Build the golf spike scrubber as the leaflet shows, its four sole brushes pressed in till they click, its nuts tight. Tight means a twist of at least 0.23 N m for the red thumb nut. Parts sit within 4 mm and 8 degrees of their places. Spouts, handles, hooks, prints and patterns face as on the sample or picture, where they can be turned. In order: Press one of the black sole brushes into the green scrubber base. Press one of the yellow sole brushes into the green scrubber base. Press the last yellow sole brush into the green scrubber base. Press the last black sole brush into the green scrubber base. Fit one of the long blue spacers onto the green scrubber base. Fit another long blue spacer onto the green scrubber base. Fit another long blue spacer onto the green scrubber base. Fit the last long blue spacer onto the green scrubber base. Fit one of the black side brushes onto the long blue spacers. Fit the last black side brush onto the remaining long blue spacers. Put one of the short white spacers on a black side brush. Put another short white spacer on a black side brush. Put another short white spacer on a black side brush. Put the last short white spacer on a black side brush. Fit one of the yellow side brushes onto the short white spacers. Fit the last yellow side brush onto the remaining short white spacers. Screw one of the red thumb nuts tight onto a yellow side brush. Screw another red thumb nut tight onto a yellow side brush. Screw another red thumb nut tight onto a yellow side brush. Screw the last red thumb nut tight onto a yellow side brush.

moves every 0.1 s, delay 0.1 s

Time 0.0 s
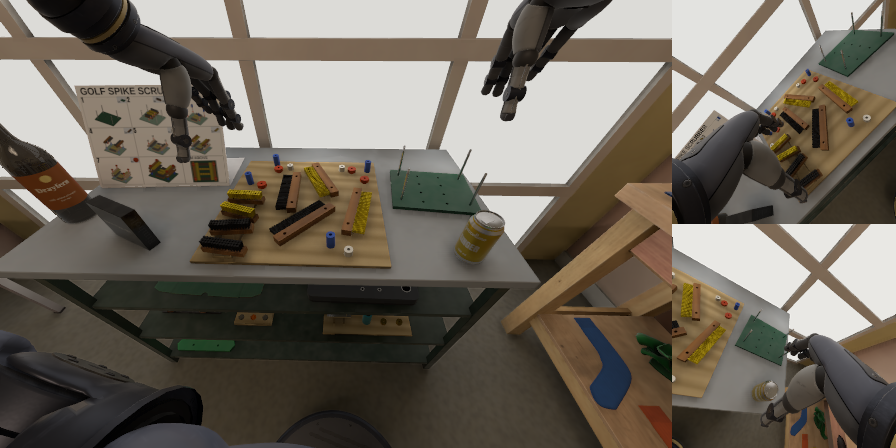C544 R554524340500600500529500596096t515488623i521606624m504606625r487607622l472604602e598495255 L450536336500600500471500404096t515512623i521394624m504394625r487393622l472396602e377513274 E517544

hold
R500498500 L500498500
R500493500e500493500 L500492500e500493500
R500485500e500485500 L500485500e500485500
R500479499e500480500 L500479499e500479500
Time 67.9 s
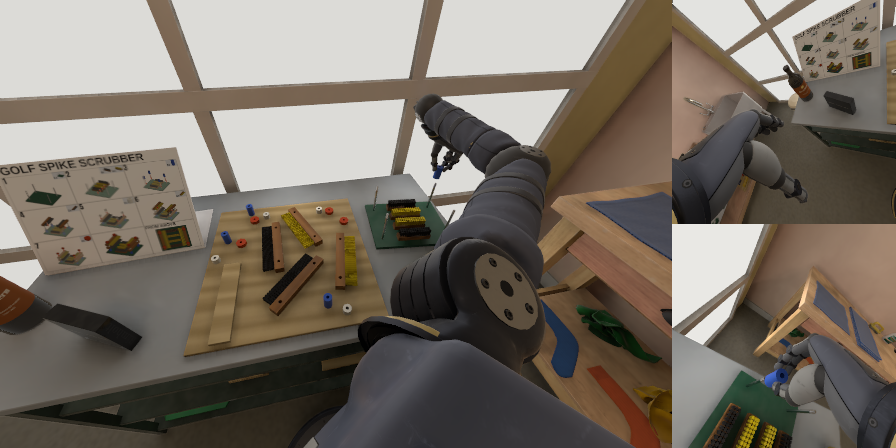C544 R587603425500600500599500511014t515531625i524560626m506561625r490543556l478542551e580557343 L382536224500600500579500439096t515512623i521394624m504394625r487393622l472396602e415513133 E448544

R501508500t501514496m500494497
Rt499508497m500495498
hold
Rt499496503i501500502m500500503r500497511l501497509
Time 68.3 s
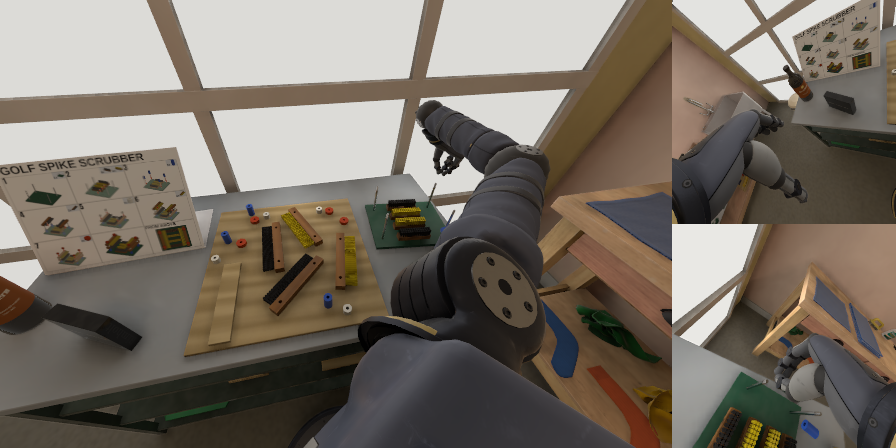C544 R588606425500600500600500510000t516542622i522553624m506555623r490543556l478542551e579557343 L382536224500600500579500439096t515512623i521394624m504394625r487393622l472396602e415513133 E448544

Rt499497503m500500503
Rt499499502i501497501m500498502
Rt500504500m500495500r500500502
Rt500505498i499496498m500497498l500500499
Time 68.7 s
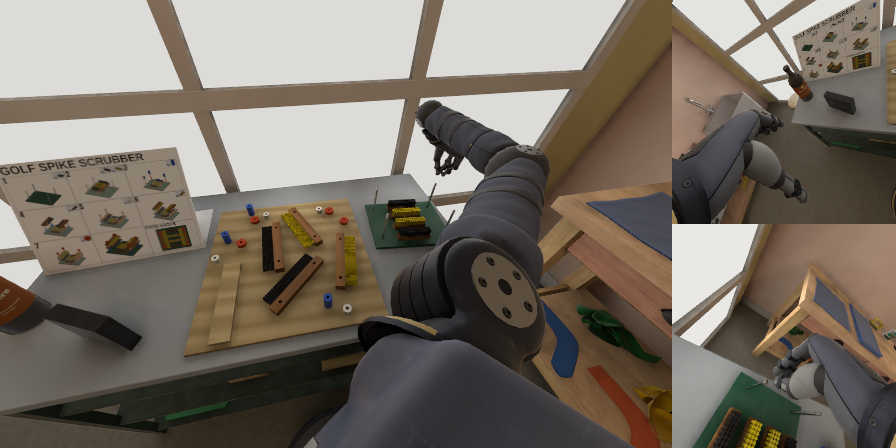C544 R588606425500600500600500510000t515540625i524552626m506554626r490540566l479539560e579557343 L382536224500600500579500439096t515512623i521394624m504394625r487393622l472396602e415513133 E448544

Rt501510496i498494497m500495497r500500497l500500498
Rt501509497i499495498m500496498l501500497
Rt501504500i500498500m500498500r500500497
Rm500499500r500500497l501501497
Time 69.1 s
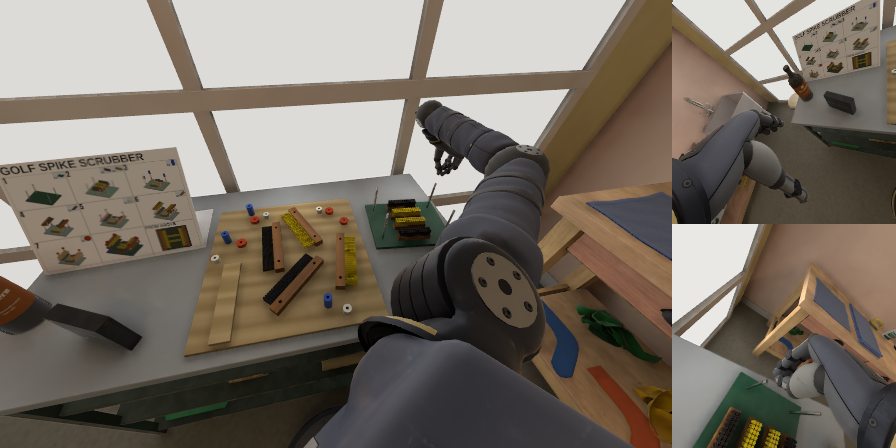C544 R588606425500600500600500510000t515543624i524550625m506551625r490540564l479539557e579557343 L382536224500600500579500439096t515512623i521394624m504394625r487393622l472396602e415513133 E448544

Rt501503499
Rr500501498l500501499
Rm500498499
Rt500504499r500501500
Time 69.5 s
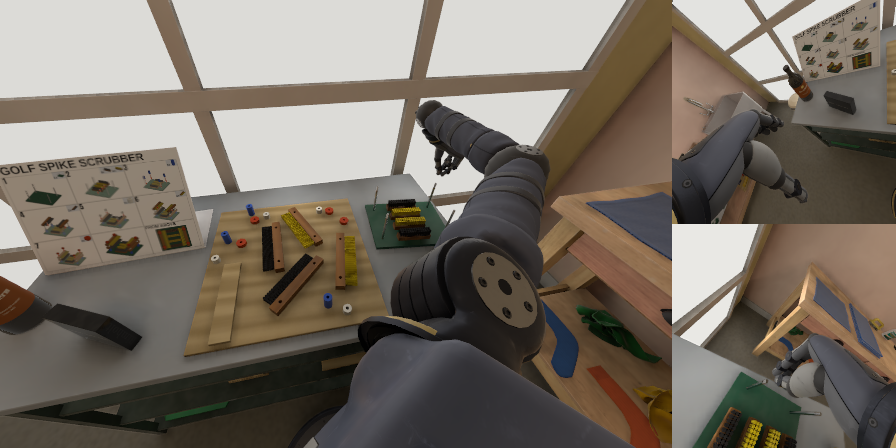C544 R588606425500600500600500510000t515542624i524551626m506552625r490541561l479540555e579557343 L382536224500600500579500439096t515512623i521394624m504394625r487393622l472396602e415513133 E448544

hold
R499500496499500500500t500503499i499499499m500499499
R495500486496498499500t500494500i501507500m500507500r500500502l500500501
R491499474492495498500t500482501i501517501m500516501r500499503l500499503
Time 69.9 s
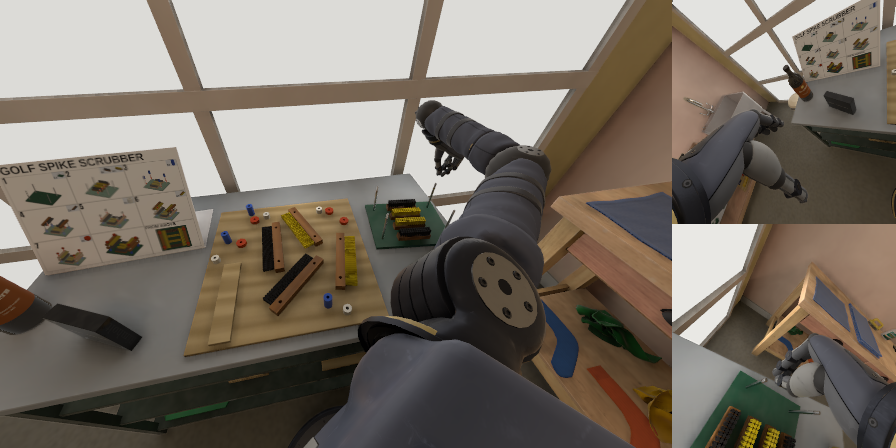C544 R588606424500600498599500510000t515542624i524551625m506552625r490541561l479540555e580557343 L382536224500600500579500439096t515512623i521394624m504394625r487393622l472396602e415513133 E448544

R488499461488492498500t500478500i500521500m500520500r500498503l500499504
R485499453485491498500t500483500i499517500m500516500r500499503l500499503
R483500450484491497500i499509499
R483500453485491497500m500503500e515496484
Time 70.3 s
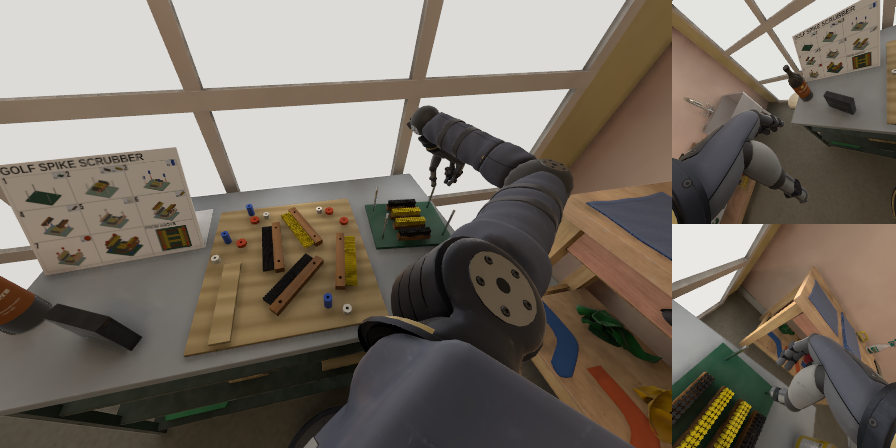C544 R582606406505598481598499522037t515521625i524573626m506573625r490540565l479539559e587560336 L382536224500600500579500439096t515512623i521394624m504394625r487393622l472396602e415513133 E448544

R486500461487492497500e512484488
R489500467489494497500e507476492 Le500499501
R489500468490494498500e505473494 Le500500501
R486500463489493497500e503471494
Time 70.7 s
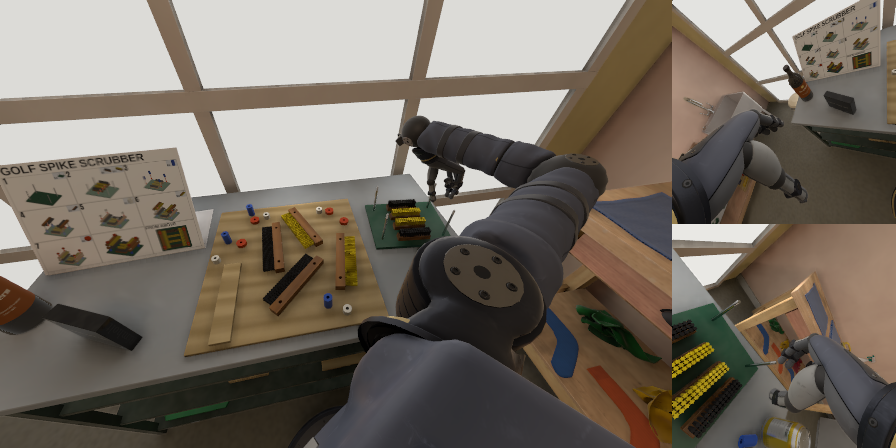C544 R577606389513593465594499533041t515519625i524575625m506574625r490540566l478539559e592555331 L382536224500600500579500439096t515512623i521394624m504394625r487393622l472396602e415513133 E448544

R484500457487492495500e500469496
R483501453486491494500e496469499
R482501451485491494500e493469501
R482505451485491494500e489476506
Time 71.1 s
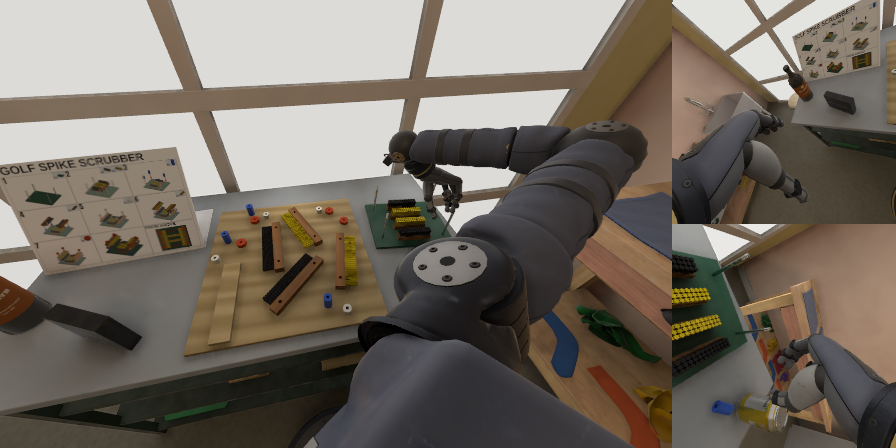C544 R570606369525584451589499545041t515519625i524575625m506574625r490540566l478539559e592542329 L382536224500600500579500439096t515512623i521394624m504394625r487393622l472396602e415513133 E448544

R483512454487492493500e487485511
R488528468491495495500e483495518
R495545485495498498500e483507521
R499553496e486520520
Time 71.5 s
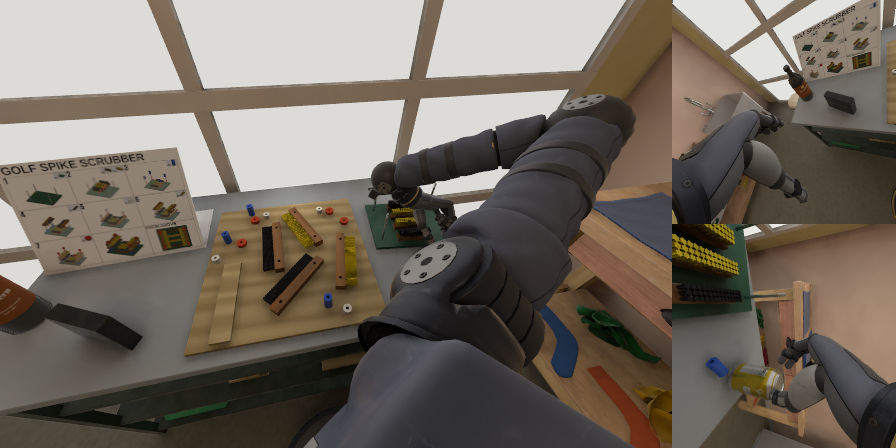C544 R565614352538572442584499554041t515519625i524575625m506574625r490540566l478539559e586535334 L382536224500600500579500439096t515512623i521394624m504394625r487393622l472396602e415513134 E448544

R500553500e486527519
R500544500e490525514
R500532500
R499517500
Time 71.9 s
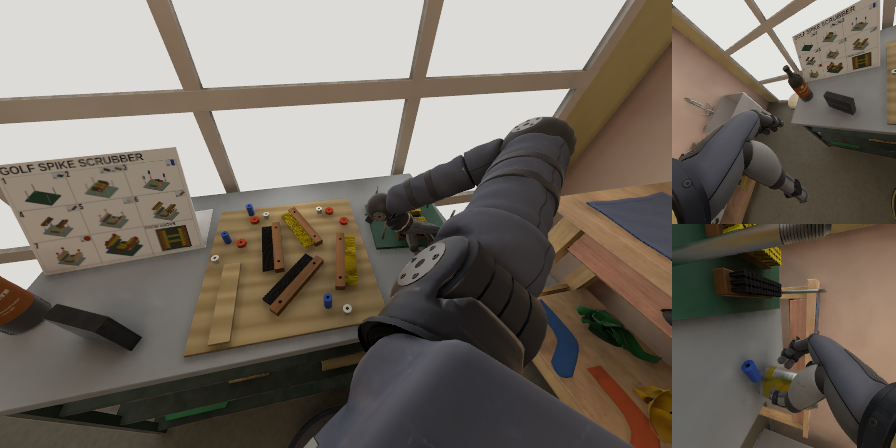C544 R565635351538571441584500554041t515519625i524575625m506574625r490540566l478539559e580544341 L382536224500600500579500439096t515512623i521394624m504394625r487393622l472396602e415513133 E448544

hold
R500500500
hold
hold
R500505501
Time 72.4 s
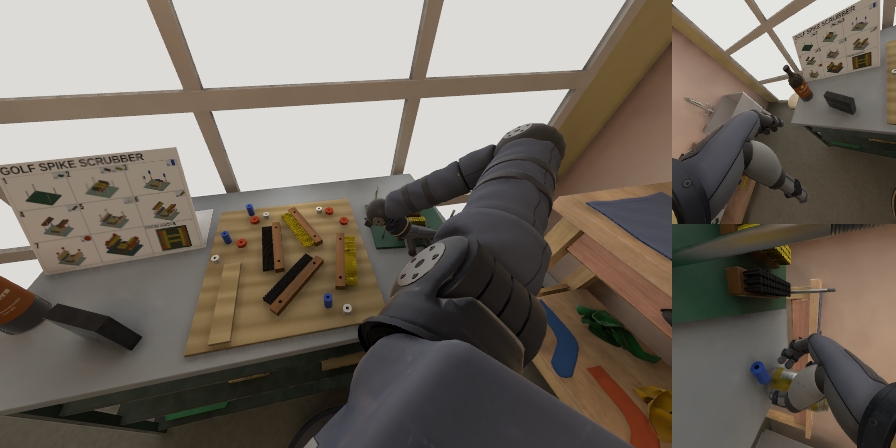C544 R565638352538572441584500554041t515519625i524575625m506574625r490540566l478539559e579547343 L382536224500600500579500439096t515512623i521394624m504394625r487393622l472396602e415513133 E448544

R500511501
R500515501
R500516501
R500516500
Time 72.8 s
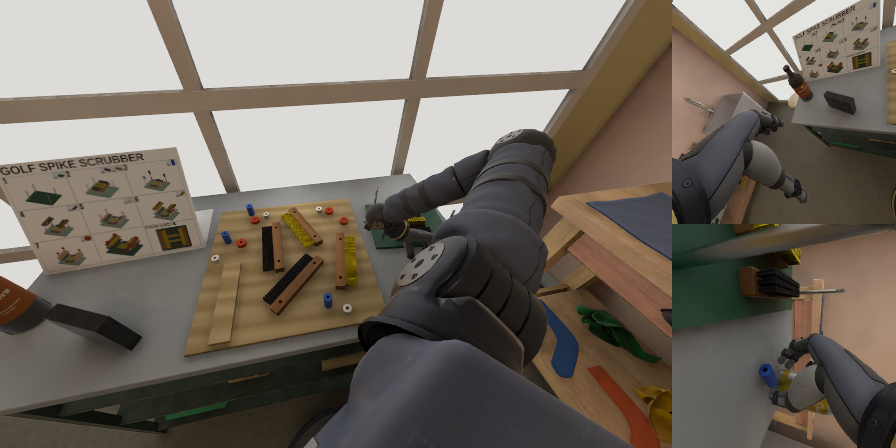C544 R565642352538572441584500554041t515519625i524575625m506574625r490540566l478539559e578550344 L382536224500600500579500439096t515512623i521394624m504394625r487393622l472396602e415513133 E448544

R500514499
R500509500
hold
hold
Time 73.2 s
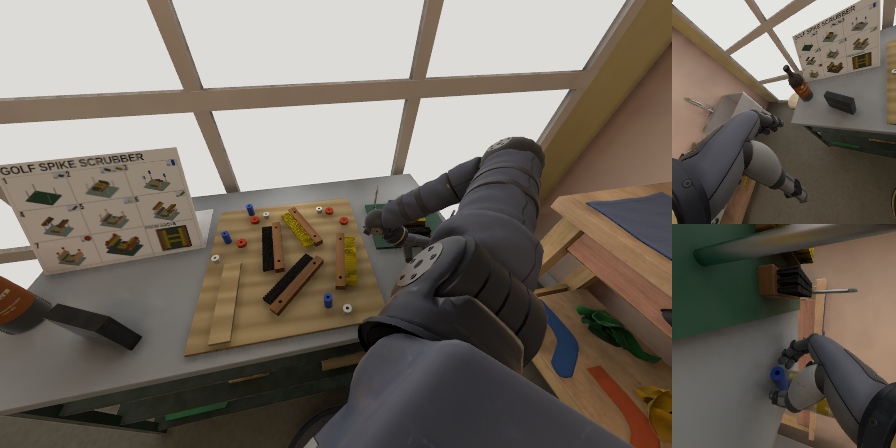C544 R565647352538572442584499554040t515519625i523574625m506574625r490540566l478539559e577554345 L382536224500600500579500439096t515512623i521394624m504394625r487393622l472396602e415513133 E448544

hold
Rt500504500i501499501m500498500
Rt500507500i501497501m500495500
R500502499i501496500
Rt500505500i501495500m500495500
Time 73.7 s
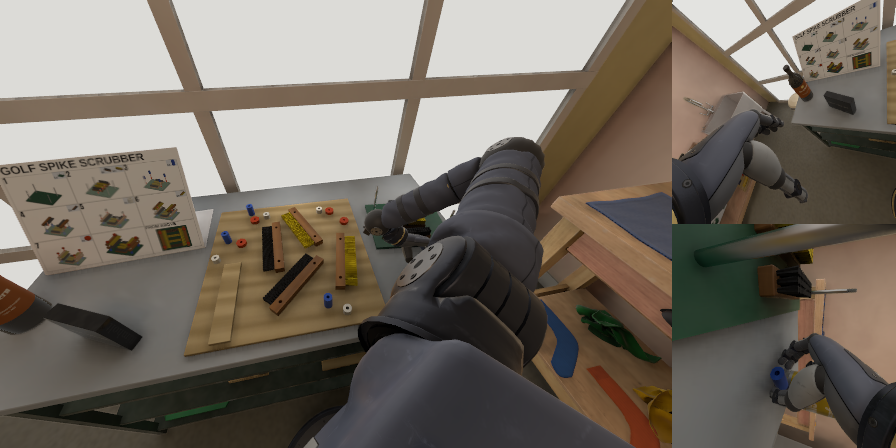C544 R565647353538572442584499554035t515522625i523573626m506572625r490540566l478539559e577554345 L382536224500600500579500439096t515512623i521394624m504394625r487393622l472396602e415513133 E448544

Rt500505500i501494500m500495500
Rt500505500m500495500
Rt500505500i501494500m500495500
Rt500504500i501493499m500495500
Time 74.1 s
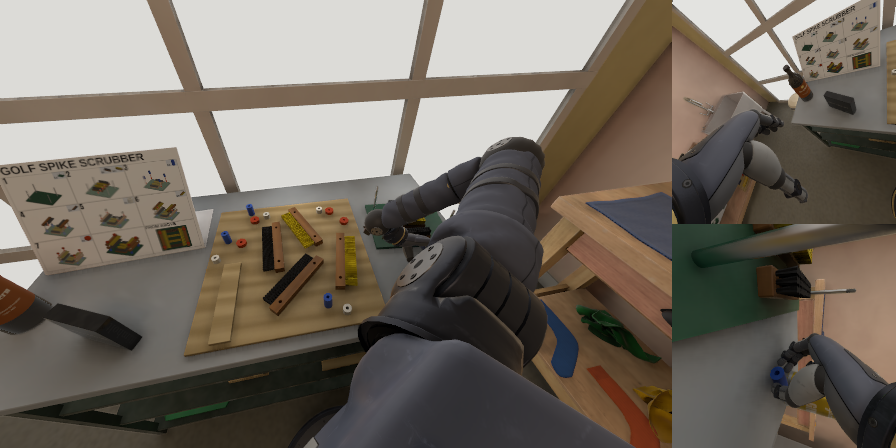C544 R565647353538572442584499554024t515529625i523571626m506566625r490540566l478539559e577554345 L382536224500600500579500439096t515512623i521394624m504394625r487393622l472396602e415513133 E448544

Rt500505500i501492499m500495500
Rt500500499m500500499
Ri501495500m500501500
Rt500502500i501499500m500499500
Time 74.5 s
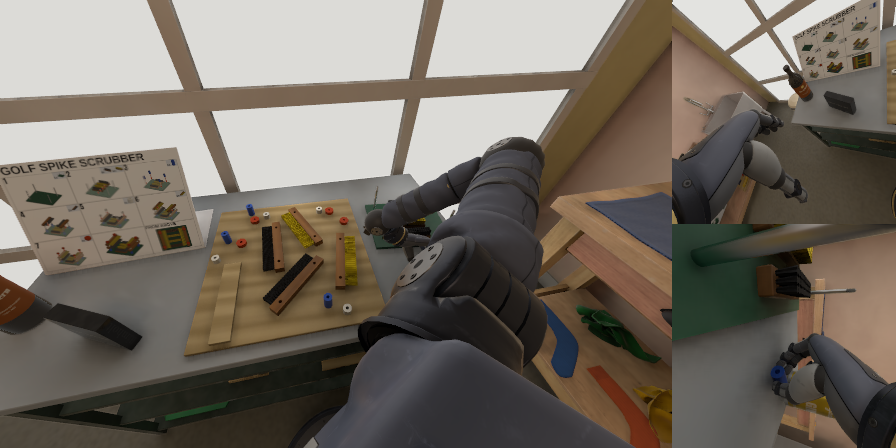C544 R565647353538572442584499554018t515531625i523566626m506563626r490540566l478539559e577554345 L382536224500600500579500439096t515512623i521394624m504394625r487393622l472396602e415513133 E448544

Rt501508499i500497499m500496499
Rt501513497i500495498m500493498r500501498l501500498
Rt501516495i500492498m499492497r500500497
Rr500500497l501500497
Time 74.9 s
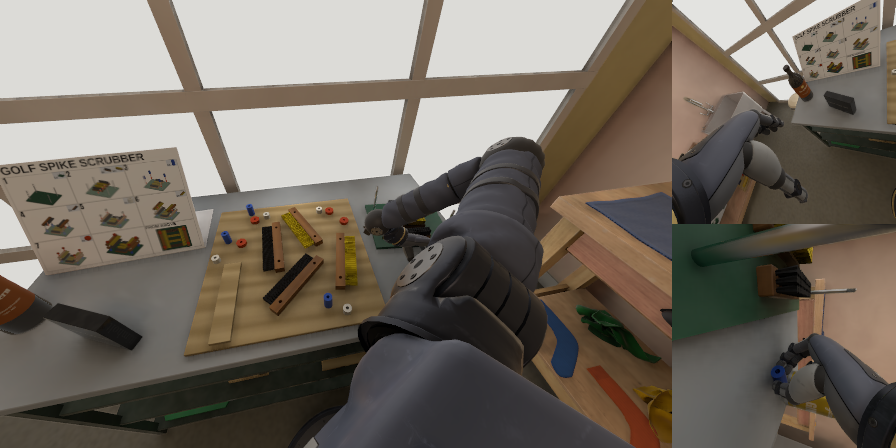C544 R565647353538572442584499554016t515533625i523566625m507562626r490540565l479539559e577554345 L382536224500600500579500439096t515512623i521394624m504394625r487393622l472396602e415513134 E448544

R499502499r500500497
R499493499m500492497r500500497l501500497
R499481499t502513496r500500497
R500465500t501510497i499494498m500494497r500500497l500500498
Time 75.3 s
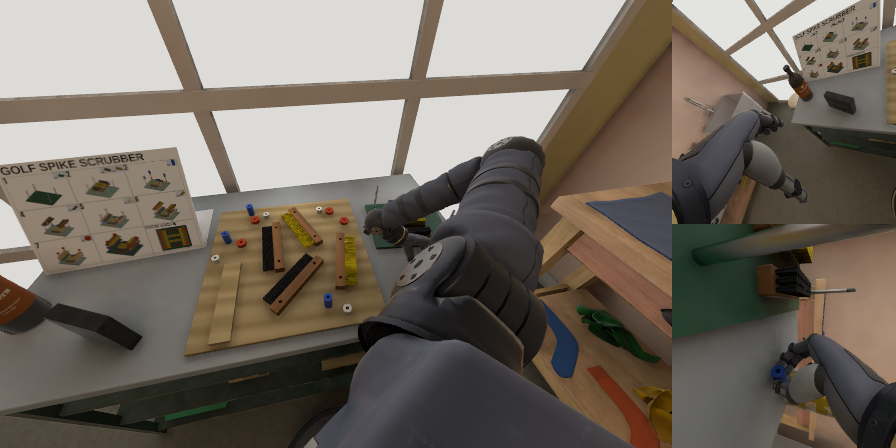C544 R565646352538572442584499554015t515534624i524565625m506562626r490540561l479539556e577553345 L382536224500600500579500439096t515512623i521394624m504394625r487393622l472396602e415513133 E448544

R500452499t501509497r500501497l500500498
R500446498t501510497l500501498
R500445499t502513496m500494498
R498447503501500501500t502515496i499494499r499501499l500501499e507465483
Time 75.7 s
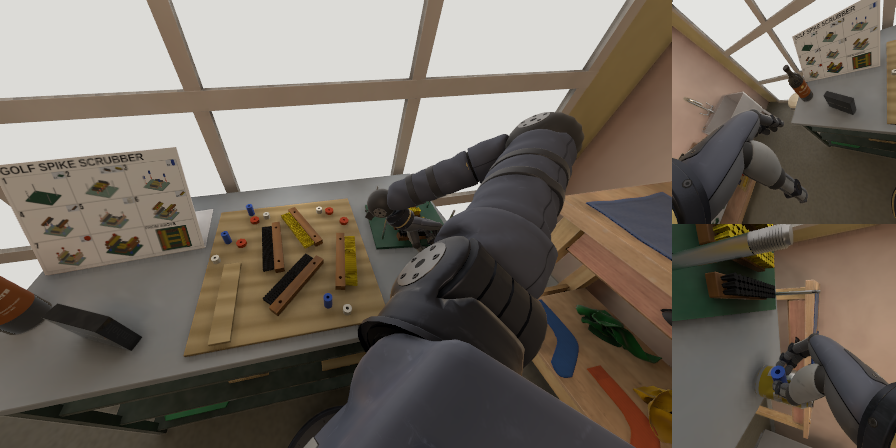C544 R565627352537572442584500554016t515532624i523564625m506562625r491540558l479539553e582541340 L382536224500600500579500439096t515512623i521394624m504394625r487393622l472396602e415513133 E448544

R494449509504501503500t502515495m500493497l500501499e499459485
R484462519510502507500i499493498r499501499e493463490
R473477530517503511500t502512496m499493497r500501499l500501499e489473496
R468488537521504512500t501509498i500495499m499494498r500501499e489484501
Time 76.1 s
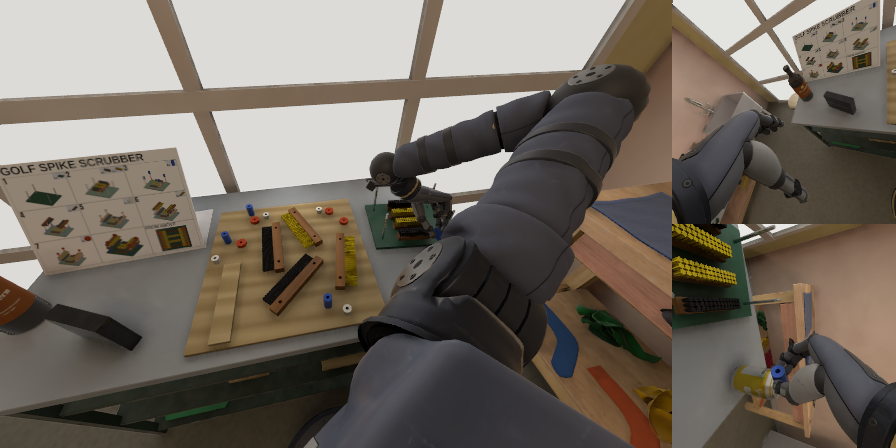C544 R561607356533579448585500553015t515533624i523565626m507562625r490541557l479541552e582525334 L382536224500600500579500439096t515512623i521394624m504394625r487393622l472396602e415513133 E448544

R467494539523505513500t502511497i500494499r500502499e494497504
R468497539524505513500t502513496i499494498m500494497
R468498538524505513500t502515495i499493498m500493497
R468497537524504512500
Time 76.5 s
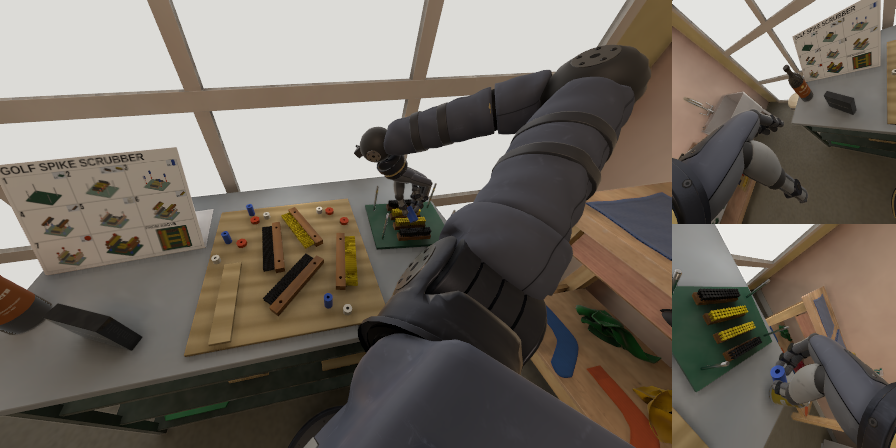C544 R546603374513596476588500547015t515533624i524565626m506562625r490543556l478541551e579522335 L382536224500600500579500439096t515512623i521394624m504394625r487393622l472396602e415513133 E448544

R467497538524504512500
R466498538524504512500
R466499537525504511500
R467499538525504510500
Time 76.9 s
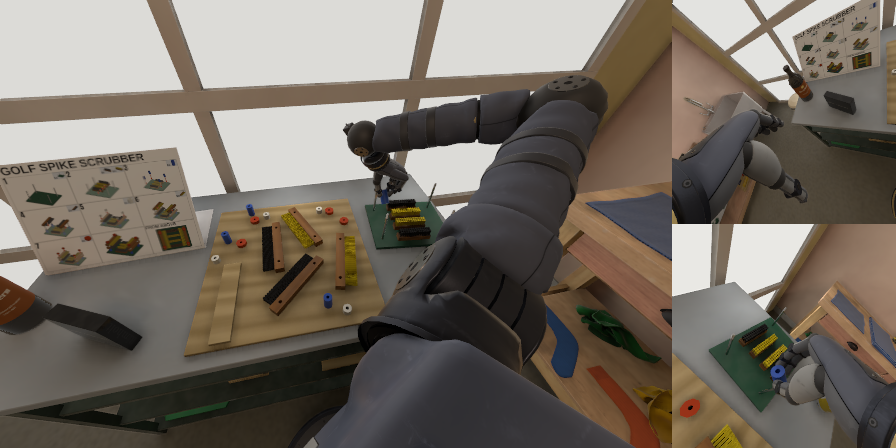C544 R531602392495599511591500541015t515533624i524565625m506562625r490543556l478541551e578532340 L382536224500600500579500439096t515512623i521394624m504394625r487393622l472396602e415513133 E448544

R466499538525504510500
R466500538526505510500
R467502538526505509500
R471513532522504508500
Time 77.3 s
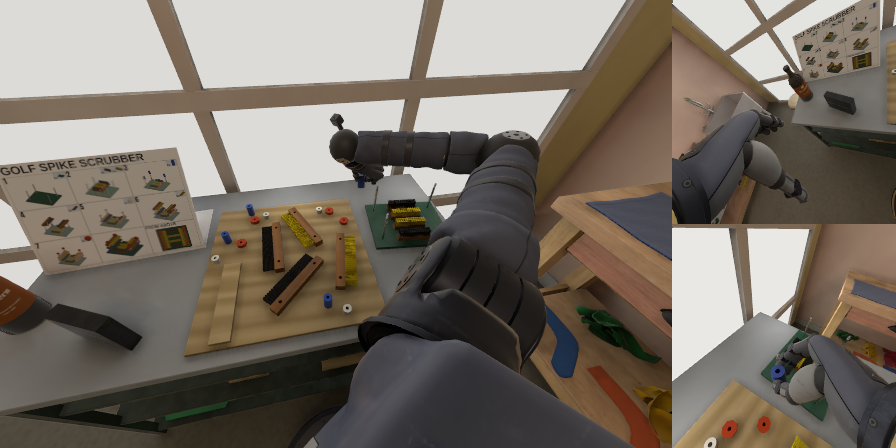C544 R516601410482587547594500535015t515533624i524565625m506562625r490543556l478541551e573557347 L382536224500600500579500439096t515512623i521394624m504394625r487393622l472396602e415513133 E448544

R476528525518503506500
R485541514511501503500
R494550504505500501500e492523496
R500554500e495519495
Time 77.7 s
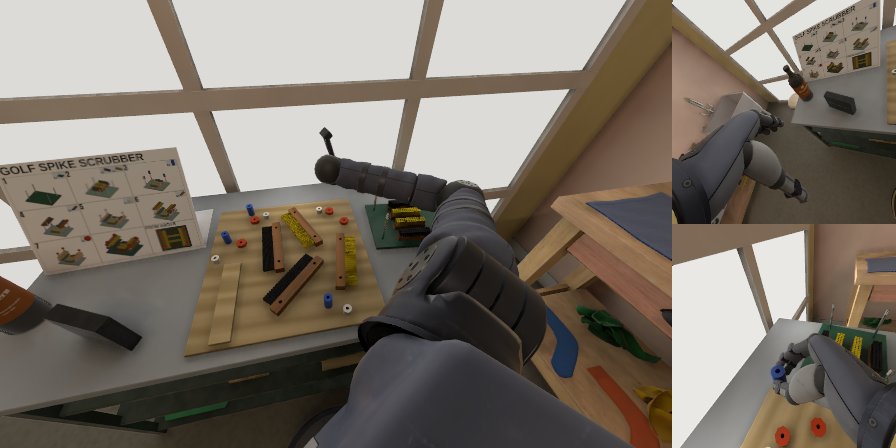C544 R506611421478570568595501530015t515533624i524565625m506562625r490543556l478541551e564580348 L382536224500600500579500439096t515512623i521394624m504394625r487393622l472396602e415513133 E448544

R501554499
R500545499 L500500500
R500532499t502512496
R500517499t502511497m500494497
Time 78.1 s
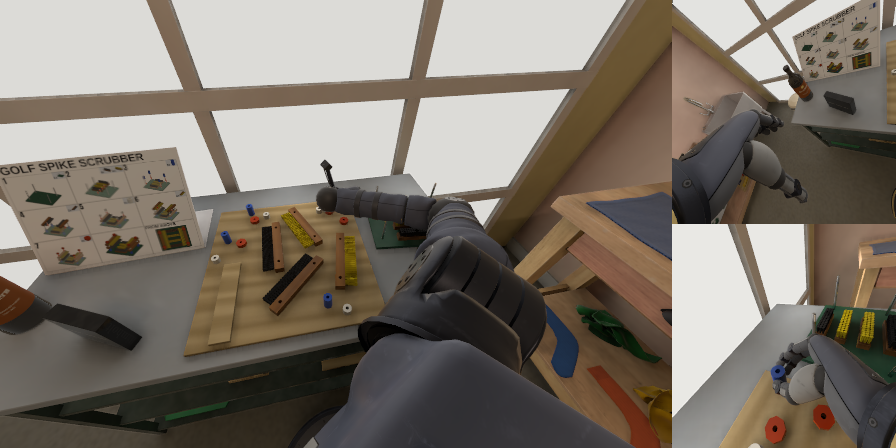C544 R505633422478569569595500531015t515533624i524565625m506562625r490543556l478541551e561589345 L382536224500600500579500439096t515512623i521394624m504394625r487393622l472396602e415513133 E448544

Rt501509497i499494498m500495498
hold
hold
R500503501
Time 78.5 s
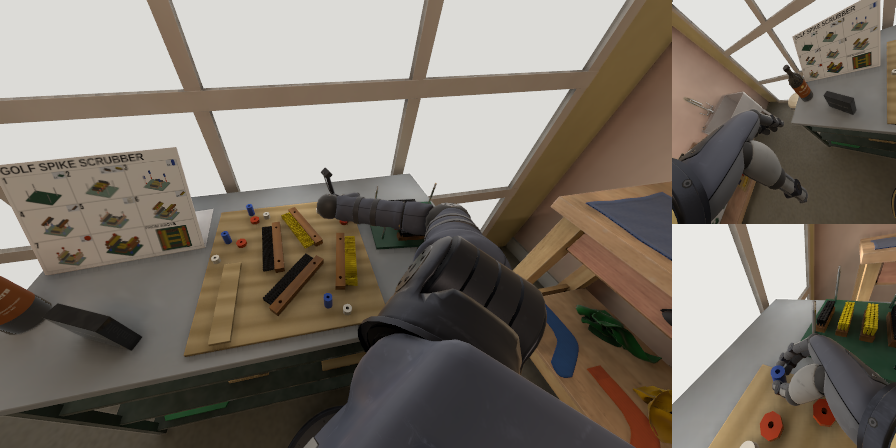C544 R505638422478569569595500531016t515532624i524565625m507562625r490543556l478541551e561591345 L382536224500600500579500439096t515512623i521394624m504394625r487393622l472396602e415513133 E448544

R500506501
R500507501e497509496
R500506501e497510495
R500503500e498506497
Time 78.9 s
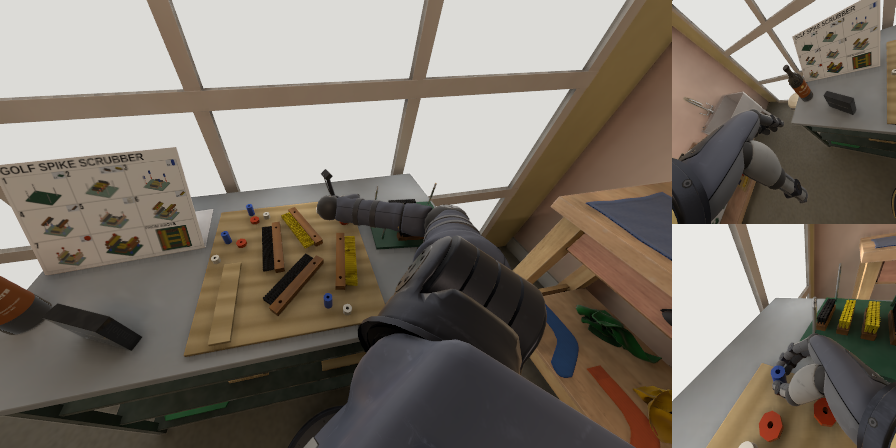C544 R505640422478569569595500531016t515532624i524564625m507562625r490543556l478541551e560593344 L382536224500600500579500439096t515512623i521394624m504394625r487393622l472396602e415513133 E448544

hold
Rt502512497m499494498
Rt502510498i499495499m499495498
Rt501508498i499496499m500496498
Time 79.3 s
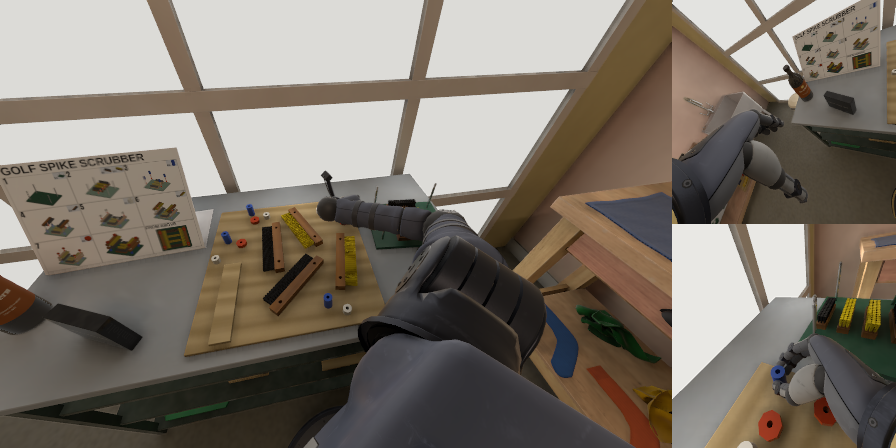C544 R505640422478569569595500531016t515532624i524564625m507562625r490543556l478541551e560595343 L382536224500600500579500439096t515512623i521394624m504394625r487393622l472396602e415513133 E448544

Rt500503499i500499499m500499499
R500500500t500499500i500501500m500501500
R500499500t500498500i500502500m500502500
R500496500t500497500i500503500m500503500
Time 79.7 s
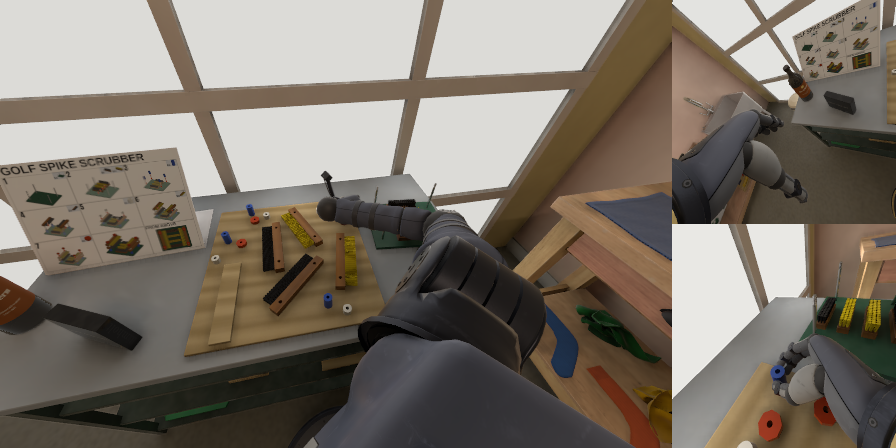C544 R505640422478569569595500531018t515531624i524566625m506562625r490543556l478541551e560595343 L382536224500600500579500439096t515512623i521394624m504394625r487393622l472396602e415513133 E448544

R500488500t500496500i500504500m500504500
R500478501498500499500t500494500m500505500r500498504l500500503
R500471501492501497500i500501500m500504500l500499503
R499471502485501495500r500498507l501498506
